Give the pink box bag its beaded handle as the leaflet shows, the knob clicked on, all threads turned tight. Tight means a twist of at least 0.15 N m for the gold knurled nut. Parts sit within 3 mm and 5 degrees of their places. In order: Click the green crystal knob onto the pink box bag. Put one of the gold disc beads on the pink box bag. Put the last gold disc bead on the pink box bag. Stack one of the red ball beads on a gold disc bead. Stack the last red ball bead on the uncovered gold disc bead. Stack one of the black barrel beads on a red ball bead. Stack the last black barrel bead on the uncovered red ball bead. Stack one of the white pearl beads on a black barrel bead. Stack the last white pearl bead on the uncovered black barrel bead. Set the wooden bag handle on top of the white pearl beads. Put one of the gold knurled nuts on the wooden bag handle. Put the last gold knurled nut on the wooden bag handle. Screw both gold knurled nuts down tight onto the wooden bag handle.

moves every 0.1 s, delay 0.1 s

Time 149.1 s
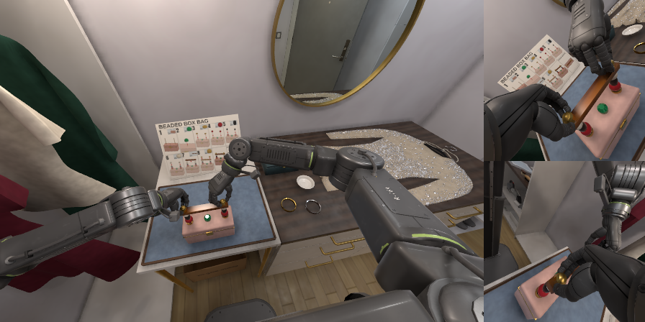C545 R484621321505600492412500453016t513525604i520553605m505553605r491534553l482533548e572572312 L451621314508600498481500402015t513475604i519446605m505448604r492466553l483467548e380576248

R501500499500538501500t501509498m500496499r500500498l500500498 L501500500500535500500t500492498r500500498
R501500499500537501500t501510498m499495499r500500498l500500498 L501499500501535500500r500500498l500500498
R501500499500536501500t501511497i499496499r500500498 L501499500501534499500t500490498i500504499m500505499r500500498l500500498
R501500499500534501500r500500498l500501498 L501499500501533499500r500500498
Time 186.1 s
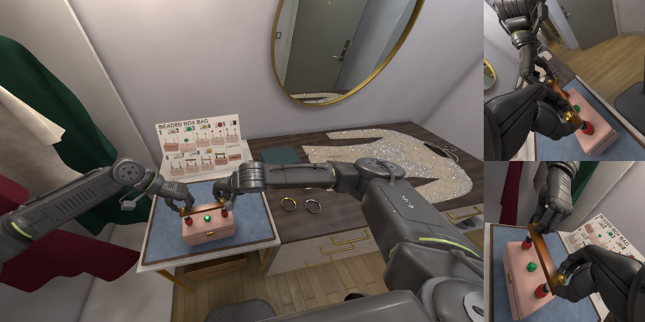C545 R483621322494600493424500565018t510523604i520553606m505554605r492536547l482535543e580576308 L451621314502600492401500483018t514476604i521444606m505447605r492465547l482465543e383575257

R500487499t502490500i500511500m500510500r500499503l500499501e500491503 L501487499t499510500i500489499m500489500r500501504l500500502
R500486498t503488500i500511500m500511500l500498504e498489504 L500486498t499510500i499489499m500488500r500501503l500501503
R500488498t502492500r500499506l501497504 L500487498i499494499r500501506
R501490499t501498500l501499504 L501490499r500501504l501502504
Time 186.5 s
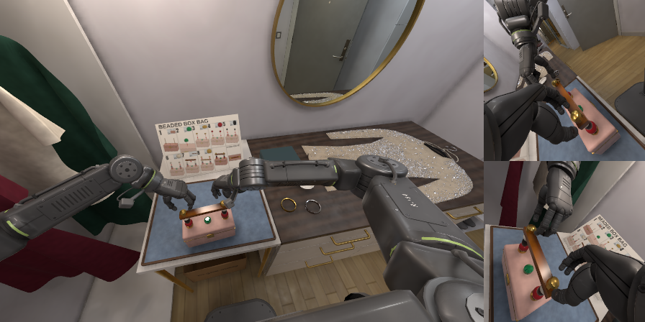C545 R483617321494600493424500565041t512512604i520564605m505565605r492535550l482533545e580573309 L451617314502600492402500483039t513486604i520433605m505436605r492466551l481466546e383573256

R501494499r500500503l500500503 L501494499r500500504
Ri500501500r500500502l500500502
Rr500500502 Lr500500501l500500502
Rl500500501
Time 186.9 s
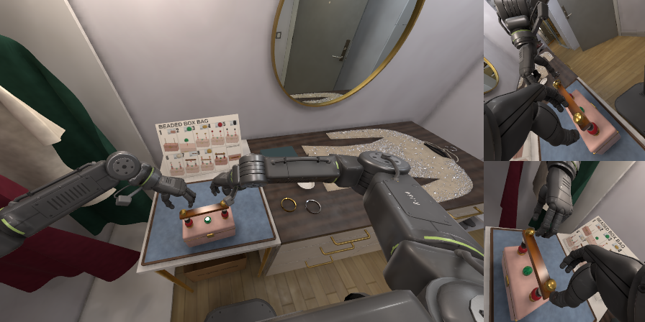C545 R483615321494600493424500565043t512512604i520567605m505567605r492534555l482532549e580572309 L451615314502600492401500483042t513488604i520433605m505434605r492466556l482467550e382573256

hold
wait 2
R501499499500497500500t500505500i500495500m501495500 L501499499500497500500t500495500i500505500m500504500
R501499499500493500500 L501499499500494500500e498496498
R501499499500487500500t500501500i500499500m500499500 L501499498500488500500m500504500
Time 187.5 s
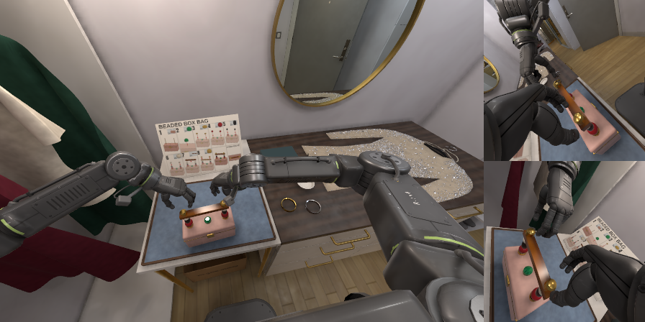C545 R484615321495600493422500562036t512515604i520563605m506564605r492534555l482533550e580572309 L451615314502600492402500480036t513485604i520436605m505436605r492466556l482467550e382572256

R501500498500483500500t501508499i500497500m500497499r500500499 L501499497500483500500t500494499i500502500l500500499
R501500497500479500500t500501500i500499500m500498500r500499500 L501500496500479500500t499500500l501500500
R500499497500477500500t501506499i500497499m500496499r500500499 L501499496500478500500t500494499i500503500m500503500r500500499l500500499
R500499498500476501500t500498500i500500501m500500501r500500501 L501499496500477500500t500502500i500500501m500500501r499500500l500500501
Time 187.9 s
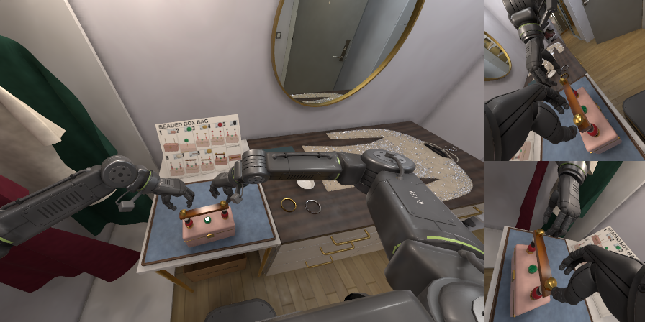C545 R484615321497600492410501543030t513519604i520561605m505561605r492534555l482533550e581570309 L451615313504600492409500459029t513481604i520439605m505439605r492466555l482467550e380571252

R500499498500476501500i500501500m500501500 L501499497500477500500r499500500
R501500498500477501500 L501500497500477500500i500499500
R501499498500477500500 L501499496500477500500
R501499497500476500500 L501499496500477500500r501500500
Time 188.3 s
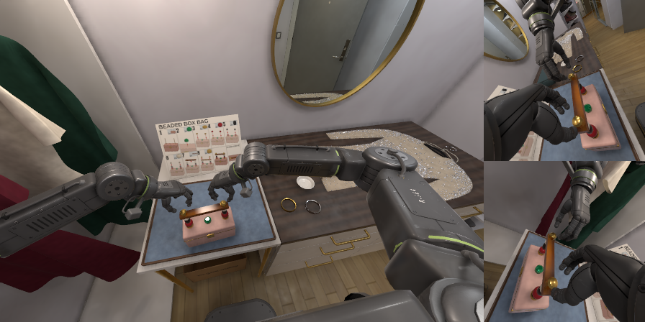C545 R484615321498600491401500516032t513517604i520562605m505562605r492534556l482533550e581569310 L451615312505600493423500436032t513483604i520438605m505438606r491466555l482467551e378570248

R501499497501476500500 L501499496500477500500
R501500497501476500500 L501500496500477500500
R501500498500476500500 L501500496500476500500l500500499
R501499498500477500500 L501499497500477500500
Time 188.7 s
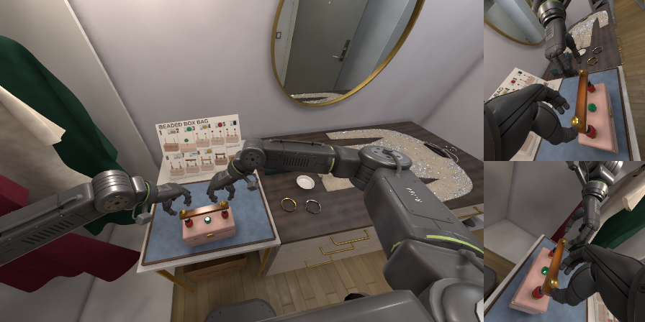C545 R484615320501600492401500488032t513517604i520562605m505562605r492534556l482533550e578570311 L451615311507600495444500417032t513483604i520438605m505438606r492466555l482467550e377571246

R500500497500478500500 L501500497501478500500e501503501
R501503498500483500500 L501503498501483500500
R501508498500488500500 L502508497500489500500
R501513499 L501513498500494500500
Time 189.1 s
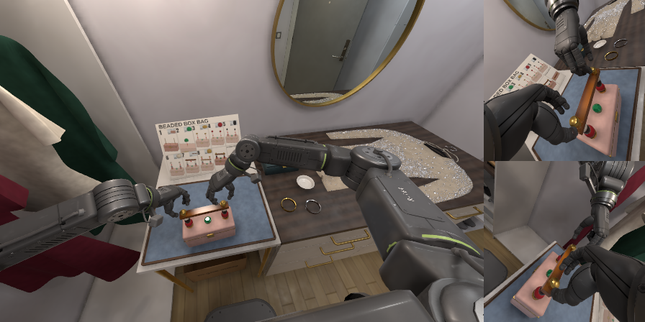C545 R484616320503600492406500466032t513517604i520562605m505562605r492534556l482533550e575571312 L452616311508600497463500407032t513483604i520438605m505438606r492466555l482467550e378572246

R501517499 L501517498
R501513499e498503500 L501513499
hold
hold
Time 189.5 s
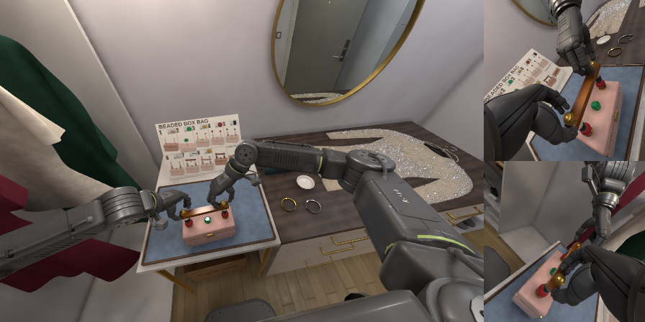C545 R484621320503600492407500465032t513517604i520562605m505562605r492534556l482533550e574572312 L452621311508600497465500406032t513483604i520438605m505438606r492466555l482467550e378574246

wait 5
R500499499
hold
hold
Rt500504500i500496500m500495500 Lt500496500i500505500m500506499
L500500499
Ri500496500m500495500 Li500505500m500506500
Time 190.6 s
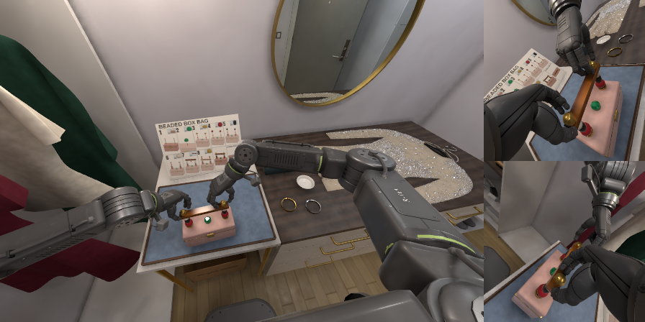C545 R484621320503600492406500465028t513519604i520560605m505560605r492534556l482533550e574572312 L452621311508600497465500406027t513481604i520441605m505441605r492466555l482467550e378574246

Rt500503500i500496500m500495500 Lt500497500i500505500m500505500
Rm500495500 Li500505500m500504500
Rt500503500i500496500m500495500 Lt500497501i500505500m500505500
Rt500503500i500496500m500495500 Lt500497501i501500500m500505500
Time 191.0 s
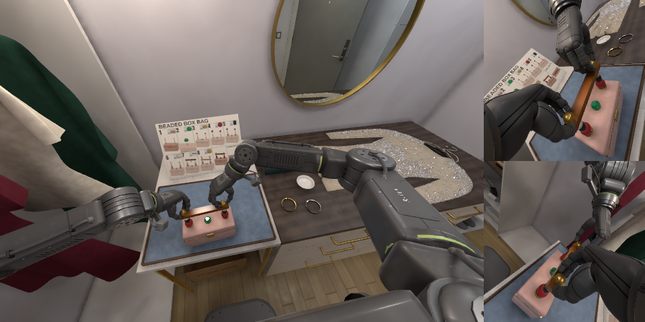C545 R484621320503600492406500465020t513522604i520555605m505554605r492534556l482533550e574572312 L452621311508600497465500406019t513478604i520446606m505447605r492466555l482467550e378574246

Rt500503501m500501500 Lt499496500i500499500m501500500
Rt500503500i500499500m500497499 Lt500495499i499504499m500503499
Rt501513496i499495498m499493496r500500498l501500499 Lt501487496i499509498m500508497r500500498l501500499
Rt502521492i498491497m499488495l501500498 Lt502482494i498512497m499511495l501500498
Rr500500497 Lr500500497
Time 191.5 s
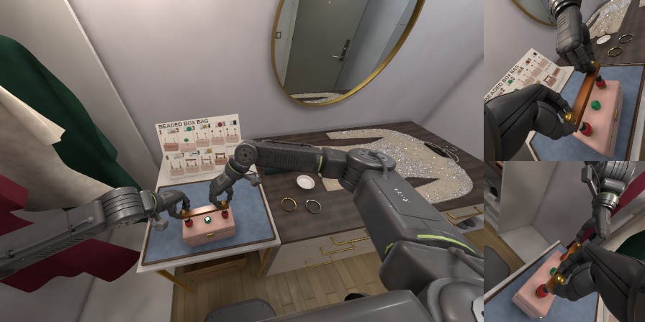C545 R484621320503600492406500465015t513525604i520553605m505552605r492534555l482533549e574572312 L452621311508600497465500406014t513475605i520447606m505449606r492466554l482467549e378574246

Rt502516494m500490496l501500498 Lt502481493i498511496m500511495l501500498
Rt503518493i499490497m500488495r500500498l501500498 Lr500500498l500500498
Rt502516495i499492498m500489496r500500498 Lt503480493i499512496m500511495r500500498l500500498
Rr500500498l500500498 Lt503478492m499512495r500500498l500500498
R501500499m499490496r500500498l500500498 L501500498t503475490i498514495m499514494r500500498
Rr500500498 Lr500500498l500499498
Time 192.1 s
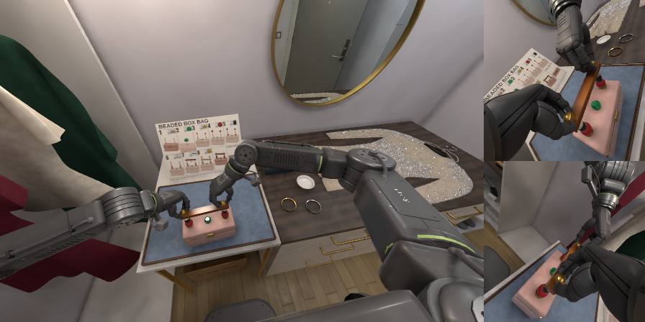C545 R484621319503600492407500465015t513525604i520552605m505552605r492534551l483533545e574572311 L452621311508600497465500406013t513475604i521448606m506449605r492466550l482467545e378574246

R501501499 Lm498514493r499499498
Rt503519493r500501498l500501499 L502501498t502474489i496513495
R501501498500505500500t503517495 L502501499499505500500
R501501498500514500500t503520493i499492497m500489495l500501499 L502500499499514500500
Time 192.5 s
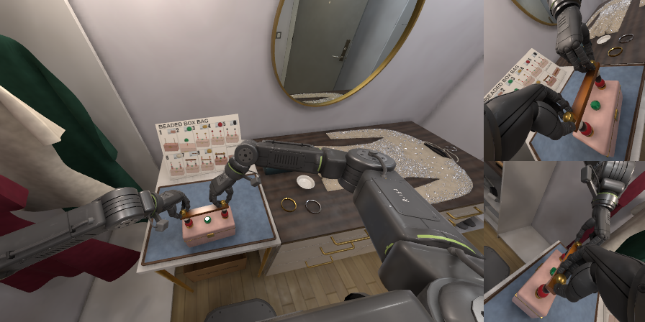C545 R484621320503600492406500465014t512525604i520552605m505552605r492534549l482534544e574572312 L452621311508600497464500407012t512474604i520448606m503450605r491466548l482466544e378574246

R501501498500522500500t504522492i498491497m500488495r499501499 L501500499500523500500t504475490r500499499l500499499
R502501498500527500500t505525490i498490496m500487494l500501499 L501500499500527500500
R502500498500528500500 L501500499500528500500i498514495m501511495r500499499
R502500498500529500500t507524490r500501499 L502500499500528500500
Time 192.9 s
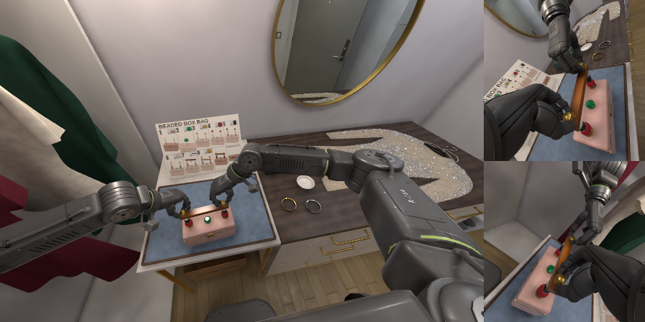C545 R484621320500600491400500493013t509525604i520551605m506551605r491535548l482535543e579572310 L451621311507600495440500420012t516475605i520448606m503452604r491465547l482465543e378572246

R501500499500529500500 L502500499500529500500t499474489r500499499
R501500499500529500500t510524491 L502500499500529500500
R501500499500529500500 L501500498500529500500
R501500498500528500500 L501500498500529500500t497475489i498515494m501509496
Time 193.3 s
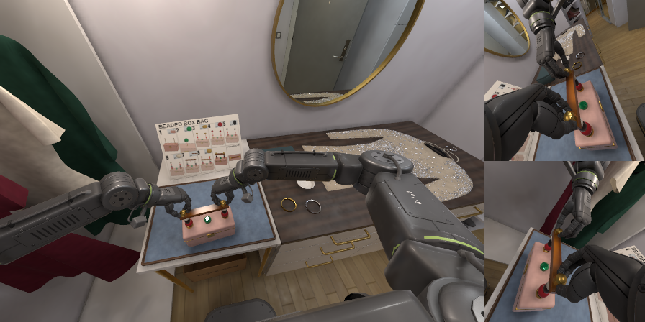C545 R484621320498600492403500526013t509525604i520551604m506551605r492536547l482535543e581572309 L452621311505600493417500445012t517475604i520447606m504453604r492464547l482465543e378571249

R501500498500529500500 L501500498500529500500e507500516
R501500499500529500500t511525490 L501501498500529500500
R501500499500524500500 L501501498500524500500t495475489m500508496
R501500499500515500500
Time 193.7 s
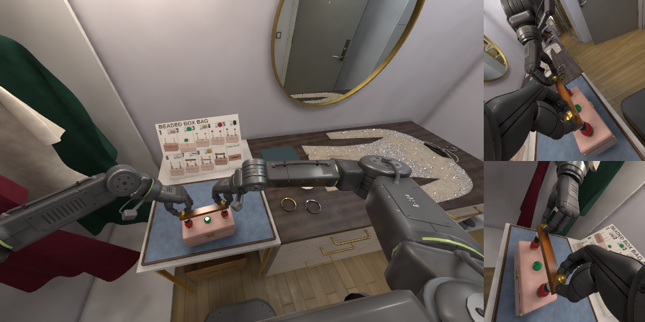C545 R484621320495600493417500556013t509525604i520551604m506551605r492536547l482535543e581575308 L452621311503600492403501475012t517474604i520447606m505453605r492464547l482465543e381572254

hold
hold
Rt511525490m498487494 L500500498500501501500
L500500498
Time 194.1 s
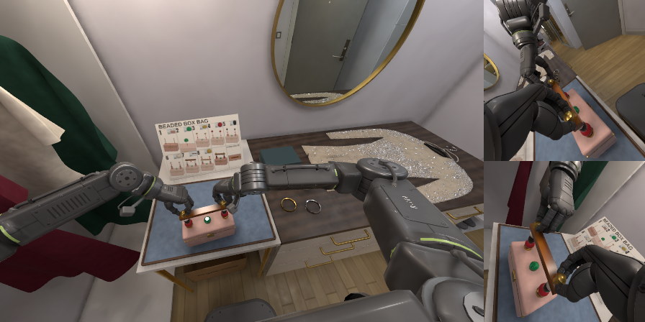C545 R484621319495600493420500560013t510525604i520551605m505551605r492536547l482535543e581576308 L452621311503600492402501480012t514474604i520447606m505452605r492464547l482465543e381572254

hold
hold
R499499498500497500500t508519493i498491497m501491496 L500501498500497501500t498481493i498512496m500507497
R499499498500495500500t503506498i499497499m501497499 L499501498499495501500t499494498i500504499m500502499
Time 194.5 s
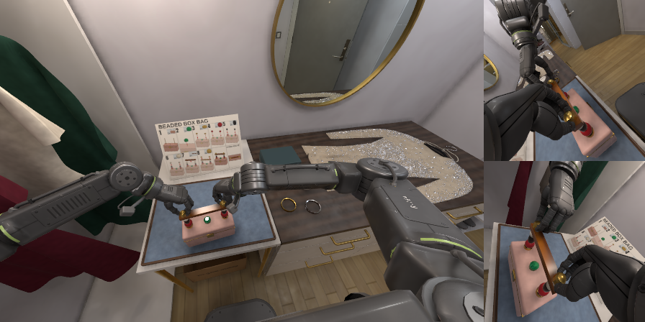C545 R484621319495600493420500560013t512526604i520552605m504550605r492536547l482535543e581576308 L452621311502600492402501479012t513474604i520447605m505452605r492464547l482465543e381572254

R499499498500495500500t500499500i500501500m500501500 L499500498499495500500t500501500i500499500m500499500
R499498498t499499500m499502500 L499499498i500498500m500499500
R499495498t500499500i500502500m499502500 L499496498500499500500t500501500i500498500m500498500
R499491498t500499500i500502500m500503500e499492503 L499492498t500502500i500498500m500498500
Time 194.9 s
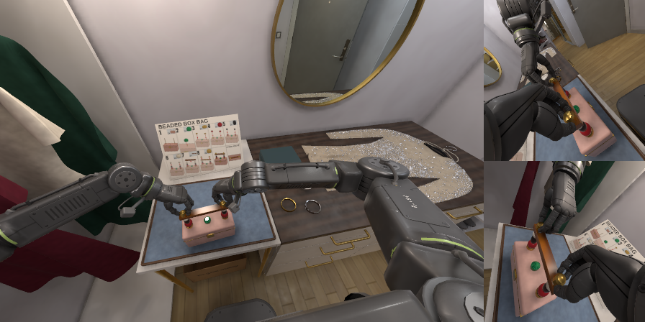C545 R484621319495600493417500556018t511522604i520554605m504552605r492536547l482535543e581575308 L452621311503600491403501475016t513476604i520445606m504449605r492464547l482465543e381572254

R500487499t501496500i500506500m500507500r500499501l500500501 L500488498t500506500i500495500m500493500r500501501l500500501
R501486499t501489500i500511500m501512500r500498503l500498502 L501486498t500510500i499490499m500487499l501502502
R501488498i500511500m501512500r500499505l500498504 L501487498t500510500i499490499m501484499r500501505l500502504
R501490499t501494500l500499503 L501489499i500494500m501490500r500501504l500501503
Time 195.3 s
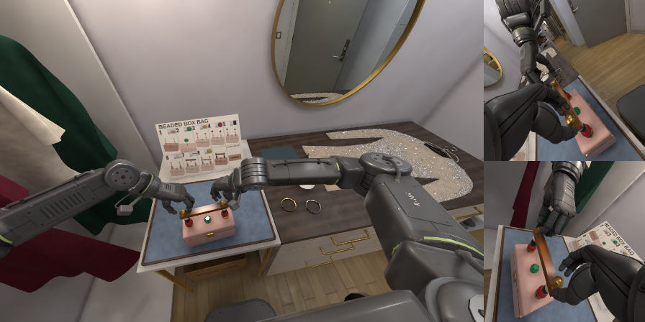C545 R484617319495600493417500556037t512514604i520564605m504563605r492534550l482533545e581572309 L452617310503600491403500475036t513485604i520435605m505436605r492465549l482467545e380570254

Rr500500502 Lm501497500
Rr500500502l500500501 Lr500500502l500500501
Rl500500501 Ll500500501
Rr500500502 Lm500501501r500500502
Rr500500502l501500501 Ll501500501
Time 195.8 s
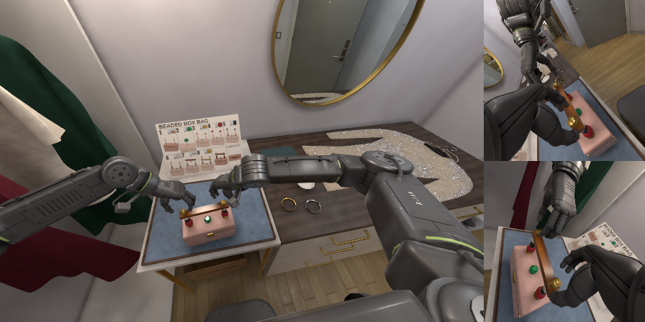C545 R484615319495600493417500556042t512512604i520567605m505567605r492534554l482533548e581572309 L451615311503600491403500475042t513488604i520433606m506433605r492466553l482467548e380570254

Rt500503500i500498500m501497500l501500503 Lt500497500i500503500m500502500r500501503l501500503
R500499499500498500500t500505500i500495500m501495500 L501499499500497500500t500498500i500502500m500503500
R500499499500494500500 L501499499500494500500t500493499i499504499m500504499r500500501l500500501
R500499499500489500500t500506499i500498500l500500499 L501499499500489500500t500498500i500503500m500502500
R501500500500484500500t500501500i500499500l500499500 L500500499500485500500t500496500i500503500m500503500
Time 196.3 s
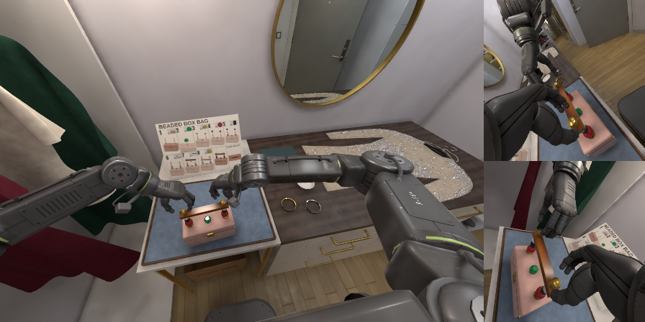C545 R484615319496600493415500553033t513516604i520562605m506562605r492534555l482533550e581571309 L452615311503600491404500471034t513484604i520437605m505436605r492466555l482467550e380569253

R501500500500481500500t500505499i500497500m500497499l500500499 L500500500500482500500t501487498i500508499m500507499r500500498l500500498
R501499500500479500500t501513497i499493499m499493498r500500498l500500498 L500499500500480500500t500498500i500502500m500501500r499500500l501500500
R501499500500478500500t500498500i500500501m500501500r500500501l500501500 L501499499500479500500t499504500i500498500r500500501l500500501
R501499500500478501500t500494501m500503501r500500501l500500501 L501499499501479500500
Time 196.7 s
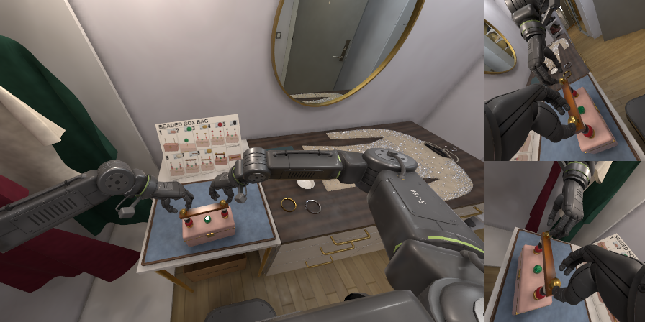C545 R484615320497600492405500532020t513525602i519558604m505557604r492534554l482533549e582569310 L451615311505600492413500451024t513478603i520442605m505440605r491466555l482467549e378569250

R500499500500478501500 L501499499501479500500t500504501
R500499500500478500500t500497501i500501500 L501499499500479500500
R500500500500478500500 L501499499500478500500
R501500500500478500500 L501500499500478500500
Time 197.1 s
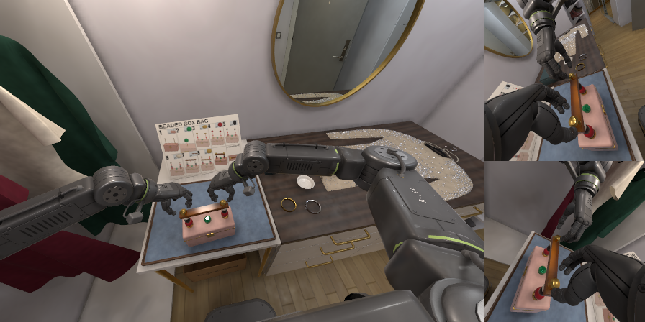C545 R484615320499600491400500507032t513517604i520561606m505561605r492534555l482533550e580569310 L452615311506600494427500431032t513483605i520438605m505438605r492466556l482467550e377569247

R501500499500479500500 L501500500500480500500e500500500
R501500499500480500500e489500504 L501500500500482500500
R500504499500485500500 L501503499500486500500
R500508500500490500500 L501508499500491500500
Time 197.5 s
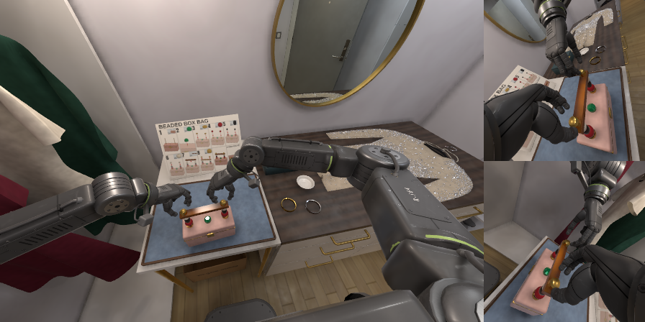C545 R484615320501600491402500482032t513517604i520561606m505561605r492534555l482533550e577569311 L452616311508600495446500416032t513483605i520438605m505438605r492466556l482467550e377569247

R501514499 L501513498
R501516499 L501515499500498500500
R501512499 L501512499
R501506499
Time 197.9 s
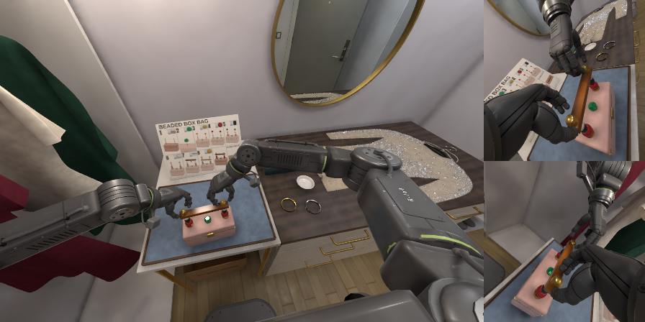C545 R484620320502600491403500476032t513517604i520561606m505561605r492534555l482533550e576572311 L452620311508600495451500413032t513483605i520438605m505438605r492466556l482467550e378571246

hold
hold
hold
Rt500505500i500494500m500495500 L500500498t500494500i500504500m500505500
R502499499 L500500497
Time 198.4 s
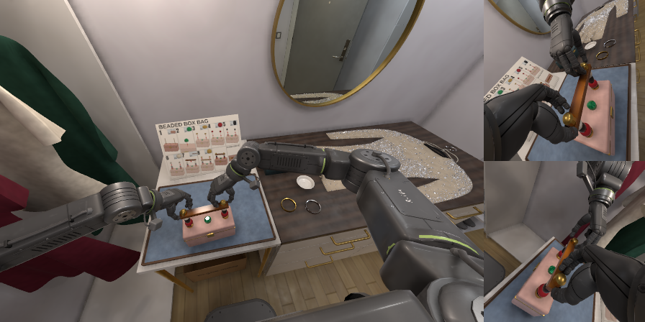C545 R484621320502600491403500476031t513517604i520561606m505561605r492534555l482533550e576572311 L452621311508600496451500413032t513483605i520438605m505438605r492466556l482467550e378571246

Rt500505500i500494500m500495500 Lt500494500i500504500m500505500
Rt500504500i500494500m500495500 Lt500495500i500504500m500505500
R501500498t500504500i500494500m500495500 Lt500496500i500504500m500505500
Rt500504500i500499499m500495500 Lt500495500i500504500m500505500
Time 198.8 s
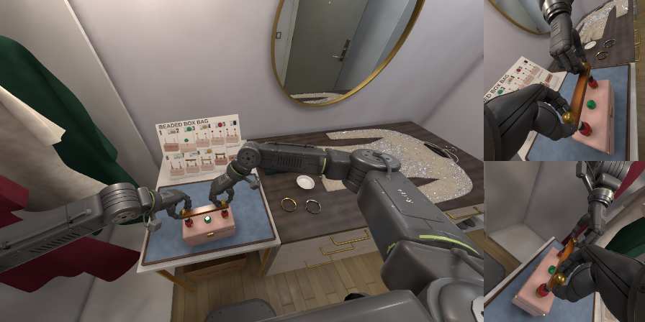C545 R484621320502600491403500476019t513523604i520554606m505555605r492534555l482533550e576572311 L452621311508600496451500413019t513476605i520444605m505445605r492466556l482467550e378571246

R501501499t500502500m500501500 L501500499t500495500i500499500m500499500
Rt501509498i499492498m500496498r500500499l500500499 L501501498t500494498i499502499m500503498
Rt502518494i498487497m499491496r500500497l501500498 Lt501485495i499508498m499508497r500500498l501500498
R501500498500501500500 L501501498500502500500t503477490i498513496m499513494
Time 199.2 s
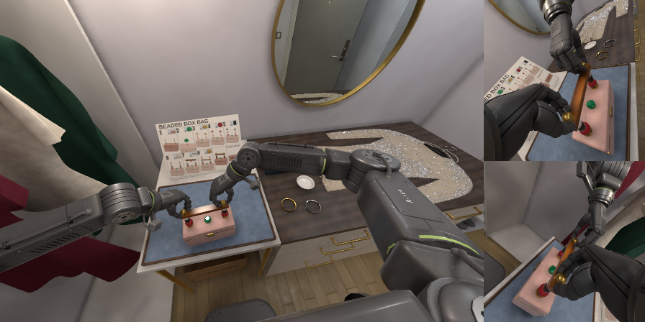C545 R484621320502600491403500476015t513525605i520553606m505554605r492534555l482533549e576572311 L452621311508600496451500413016t513473605i520444605m505445605r492466556l482467550e377571246

R502500499500510500500t502518493i498488496m500491496l501500498 L501500499500510500500t503477490i498513496m499514494r500500497l501500498
R502500499500521500500i498488496r500500498l501500498 L501500499500519500500t503477490i498513496m500514494l500500498
R502500499501529500500t503519493i498487496m500490496r500500498 L501500499500526500500r500500498l500500498
R502500499501532500500t504521492i497486495m499489495r500500498l500500498 L501500499500529500500r500500498l500500498
